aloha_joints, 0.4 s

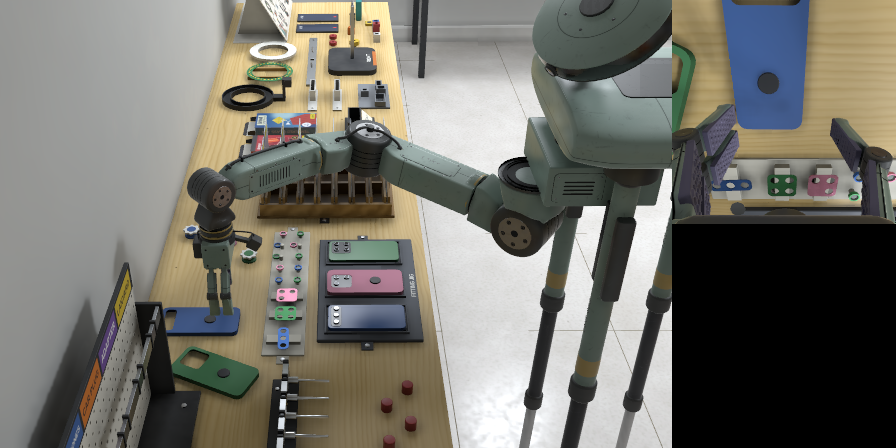R joints 36 100 -89 76 100 -94 41, 823 30 63, -2 0 -100, 0 -100 0, 87. Torso joints 618. Base. Camera 591 1365 1120, 0 -83 -55, -100 0 -1
[0.625, 1.747, -1.548, 1.333, 1.748, -1.648, 0.718, 0.73, 0.618, 0.000, 0.000, 0.000]

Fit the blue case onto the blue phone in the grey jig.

[0.460, 1.727, -1.580, 1.057, 1.710, -1.643, 0.602, 0.73, 0.618, 0.000, 0.000, 0.000]
